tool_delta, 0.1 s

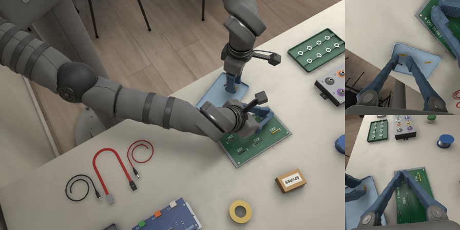R 206 780 385, 68 64 37, 50 -4 -86, 0. L 122 781 495, 0 100 0, -48 0 -88, 23. Camera 811, -8 89 45, 100 9 0

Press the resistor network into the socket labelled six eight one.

R498499500501499501500 L501500501500500500500
